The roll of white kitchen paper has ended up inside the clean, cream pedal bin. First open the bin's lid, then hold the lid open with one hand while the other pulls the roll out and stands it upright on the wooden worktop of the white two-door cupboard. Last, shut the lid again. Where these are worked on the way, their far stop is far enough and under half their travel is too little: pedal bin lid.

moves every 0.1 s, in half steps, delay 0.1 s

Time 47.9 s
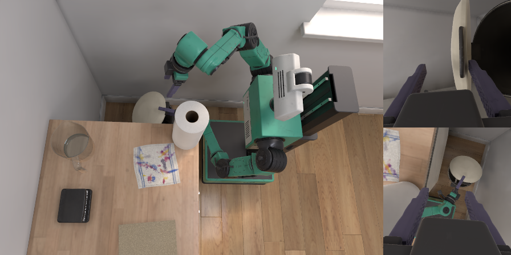C571 R507721356476597497486500599058e570702397 L502853385415540533544590504067e579809300

hold
hold
hold
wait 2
Le483492497
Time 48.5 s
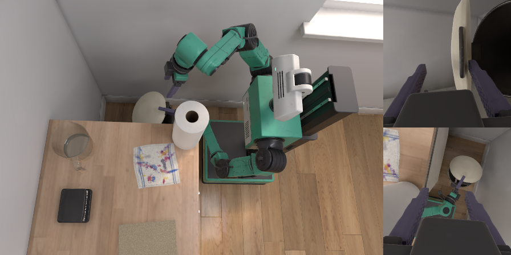C571 R507721356476597497486500599058e570702397 L502852385415540533544590504067e578809300

Le473486495
L510510504497504501500
L523528512494512499500
L540548522489520498500
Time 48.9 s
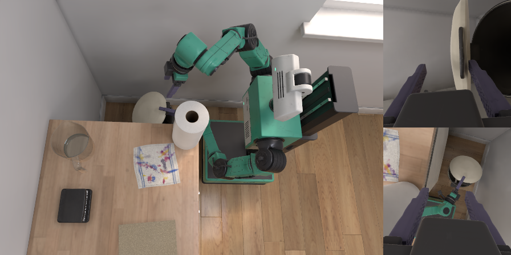C571 R507721356476597497486500599058e570703397 L504856386416541535544590500067e575808299

L550562529487528499500
L554572526485530498500
L551576520485528498500
L545576514486526496500
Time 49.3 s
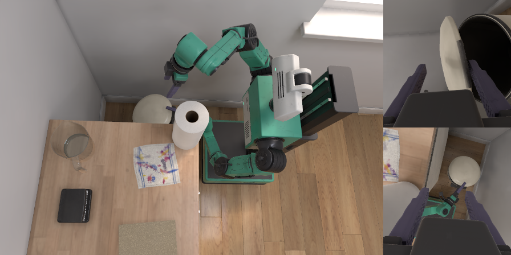C571 R507721356476597497486500599058e570703397 L514870391425546547543588482067e577809302

L538574507488526497500
L527566505489522498500
L517558503490518496500
L510544504494512499500
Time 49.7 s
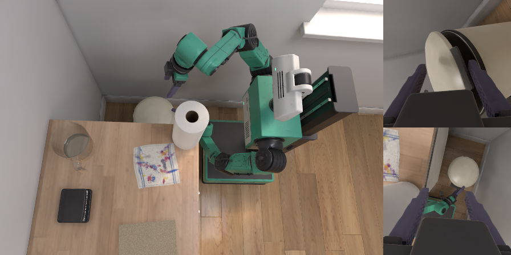C571 R507721356476597497486500599058e570703397 L520884393433551554540586470067e578808306

L504532500497506498500
L503518499
L500510500
L500506500
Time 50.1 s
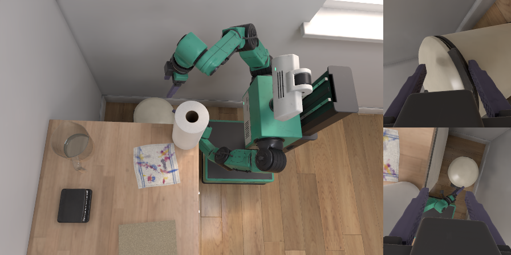C571 R507721356476597497486500599058e570703397 L521890393436553555540585466067e578807312

L500504500
L500504500
L500504500499500502500
L504504498
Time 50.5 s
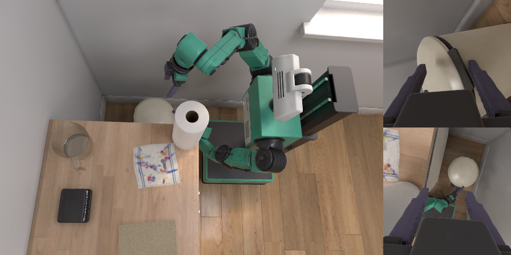C571 R507721356476597497486500599058e570703397 L521892393435553555540585466067e578807314

L510504495
L526504481
L543500465
L554486451
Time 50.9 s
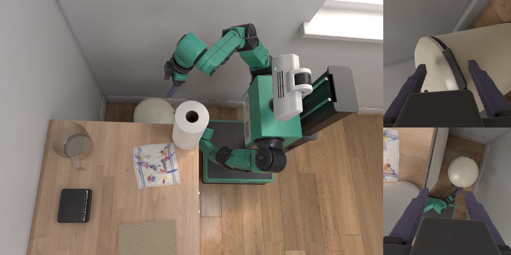C571 R507721356476597497486500599058e570703397 L526893389435553555540585466067e579809308

L561466446
L557458450e510500408
L546462460
L529476476
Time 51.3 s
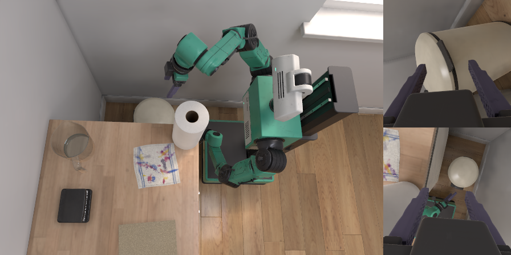C571 R507721356476597497486500599058e570703397 L538886378435553555540585465067e582810289

hold
L503496499
hold
hold
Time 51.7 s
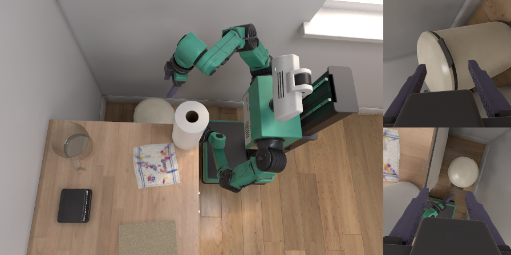C571 R507721356476597497486500599058e570703397 L539884377435553555540585466067e582810287

hold
hold
hold
hold
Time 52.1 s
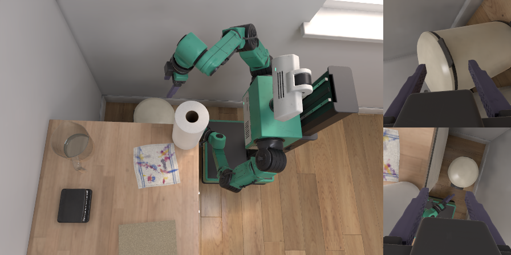C571 R507721356476597497486500599058e570703397 L539884377435553555540585466067e582810287

hold
hold
hold
hold
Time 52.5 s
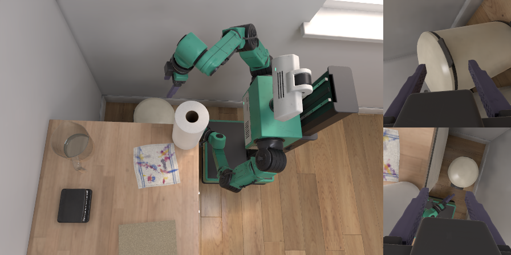C571 R507721356476597497486500599058e570703397 L539884377435553555540585466067e582810287

done
